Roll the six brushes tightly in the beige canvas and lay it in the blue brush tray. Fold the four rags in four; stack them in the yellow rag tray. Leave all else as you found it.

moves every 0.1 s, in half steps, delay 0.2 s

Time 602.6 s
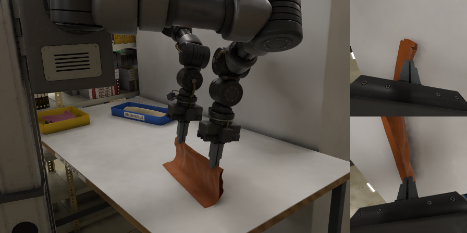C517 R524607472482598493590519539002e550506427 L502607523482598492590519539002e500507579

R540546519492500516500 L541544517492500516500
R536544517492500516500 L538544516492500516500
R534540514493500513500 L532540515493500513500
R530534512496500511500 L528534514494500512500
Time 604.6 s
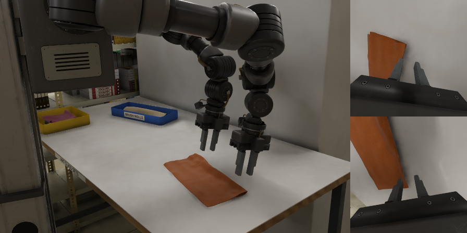C517 R547617482483598492590519539030e545512441 L525617533482598493590519539030e503512571

L501502502500500500500
hold
hold
R498490494500500497500 L496484495501506494503
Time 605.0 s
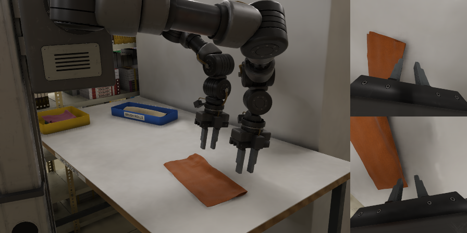C517 R548616482484598494590517539030e547511439 L525617533484598493590518539030e502511573

R497480490501500494503 L495468494501514489506
R498468484503500490500 L493452488501524484500e504452512
R497462480503500490505 L490446480502530483500e503448510
R499460476503500490500 L490454477502534486500e509456495
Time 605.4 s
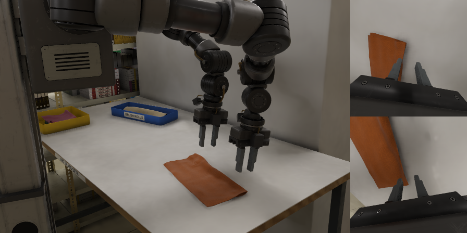C517 R547614481486599494591515539033e547509437 L525613532488599494593513534036e502509575

R496464472503500490500 L492470476501536492503e509472488
R497466470503500490500 L493480478502538496500
R496470465502500493504 L494482476500540497500
R496474462502500496500 L492484473502540496500
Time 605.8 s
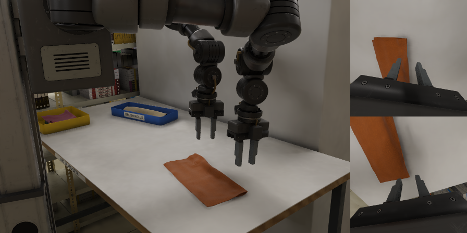C517 R547606476493600496592508539035e550503430 L523605528496600497599505511039e503500575

R497476460503500498500 L492484471502538496504
R497476460 L490486467502538496500
R495478458503500498504 L493488468502538496500
R494480459502500496500 L491490469500540497500
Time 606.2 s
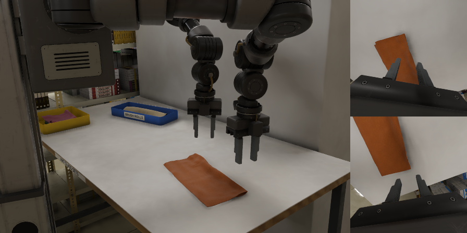C517 R546601469497600498592504540039e552499421 L521602522498600499599502484043e505497570

R494480459e501478456 L491492469500538497500
R491480459500500497500e500478457 L491496469499538498500
R491482459500500497504e499480460 L492498471500538500503
R488482459 L494498472500540500500
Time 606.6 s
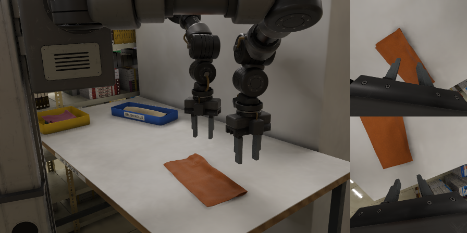C517 R545597461499600499592501540043e552495412 L520600516500600500591500459043e507494565

R487482460 L492498471500538500504e510488467
R484480459500500500500 L491498469500538500500
R482482461500500500504 L490500467500538500500
R481484459 L488502469500540500500
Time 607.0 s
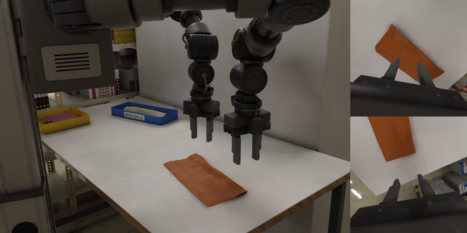C517 R542593452500600500592500540047e552491402 L518600510500600500575500434047e509492557

R481484459 L491502469500540500503
R481482462 L491502469500538500500
R481484462500500500504 L491502469500536500500
R484486469 L492500476500530500500
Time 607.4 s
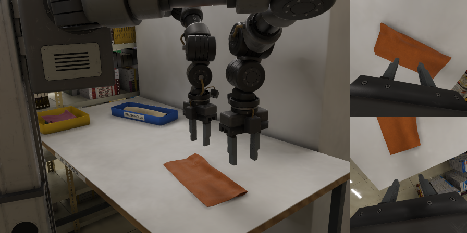C517 R539590445500600500592500540051e551489396 L516600504500600500557500418050e510492552

R488492479 L494500482500522500500
R494494489 Le499506496
hold
hold
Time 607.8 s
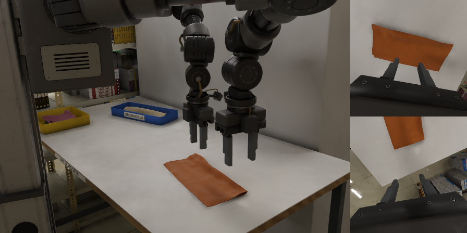C517 R536588439500600500592500540055e549487389 L515600499500600500541500409050e511492547

hold
hold
L500512497
L503524498e498532507
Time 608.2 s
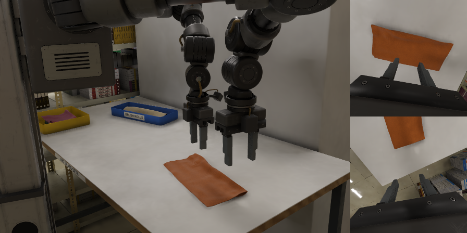C517 R536588439500600500592500540055e549487389 L515600500500600500541500409050e511493547

L503538498
L504546499e495554506
L503550498
L505550496499500498497e494552499
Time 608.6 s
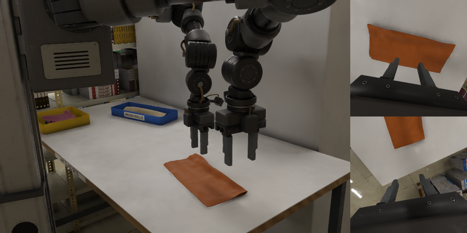C517 R536588439500600500592500540055e549487389 L516607499499600500541500409050e511500547

L506548495e493550498
L505548496500498500500e490558503
L504538499e490548500
L502530499e491538502
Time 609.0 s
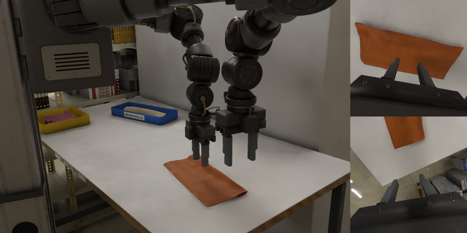C517 R536588439500600500592500540055e549487389 L517615498500600500541500409047e510508547

L502524499
L499524498
L499524498
L500524500
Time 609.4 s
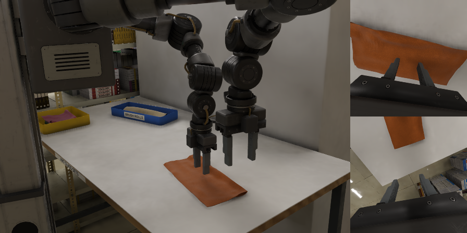C517 R536588439500600500592500540055e549487389 L517621498499600500541500409047e508516547

L500520500
L500516500
L500514500
L500512500
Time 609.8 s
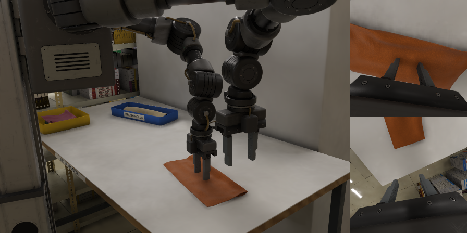C517 R536588439500600500592500540055e549487389 L517626498499600500541500409047e507519546

L500508500
L498506501500500500494
hold
hold
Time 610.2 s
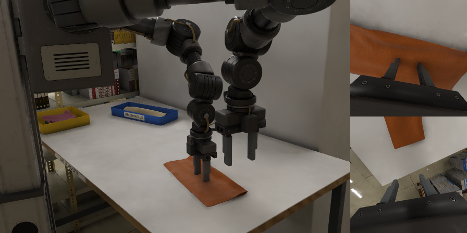C517 R536588439500600500592500540055e549487389 L517627498500600500541500409047e507521546

hold
L501506502500500500495
hold
L500506503500500500495
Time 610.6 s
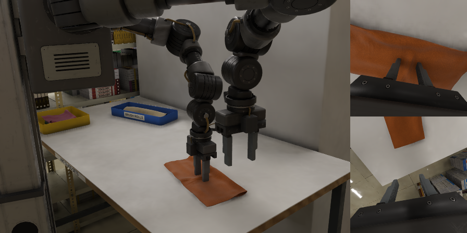C517 R536588439500600500592500540055e549487389 L517627498500600500541500409037e507521546

hold
L498506501500500500494
hold
L498506501500500500494
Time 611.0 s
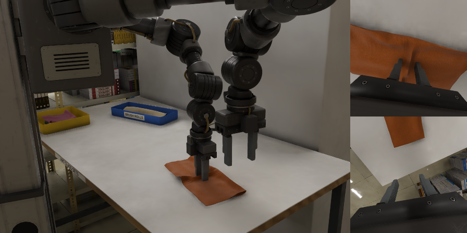C517 R536588439500600500592500540055e549487389 L517627498500600500541500409027e507521546

hold
L498506501500500500495
hold
L498506501500498500494
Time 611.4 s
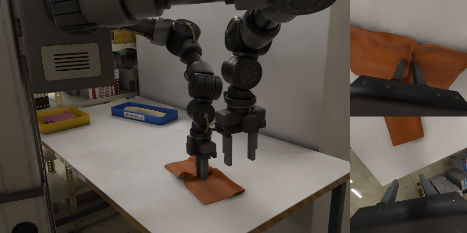C517 R536588439500600500592500540055e549487389 L517627498500600500541500409017e507521546

hold
L500506500500500500494
L500506500501500502494
hold
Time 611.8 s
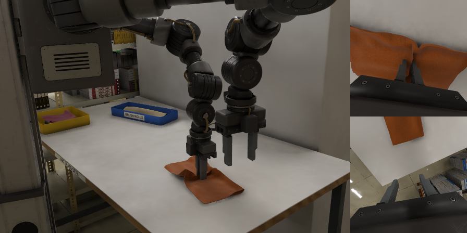C517 R536588439500600500592500540055e549487389 L517627498500600500542500409006e507521546

hold
L500506503
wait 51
L500502503
L500496503
L500490503500500500495
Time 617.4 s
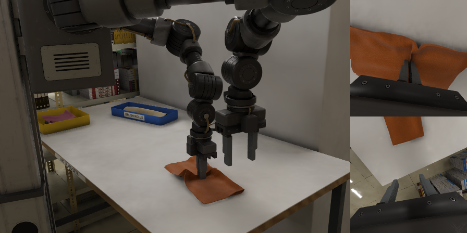C517 R536588439500600500592500540055e549487389 L517627498500600500542500409004e507521546

L500482500
L500478500
L500478500
L500480500
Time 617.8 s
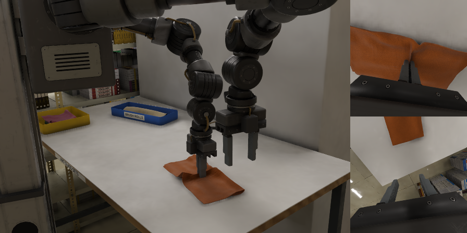C517 R536588439500600500592500540055e549487389 L517626498500600500542500409002e507520546

L500480500
L500478500
L500480500
L499484498
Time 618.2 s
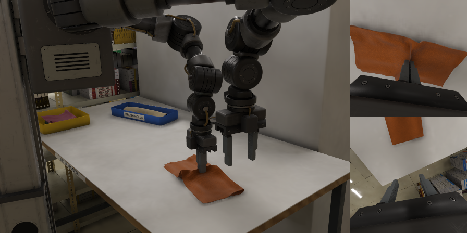C517 R536588439500600500592500540055e549487389 L517621498500600500542500409002e508517547

L497490500
L498494501
hold
hold
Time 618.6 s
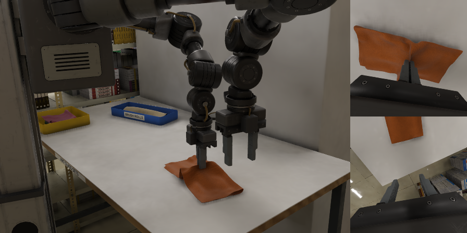C517 R536588439500600500592500540055e549487389 L517618498500600500542500409002e508515548

hold
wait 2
L500506500
L500510500
L500518500
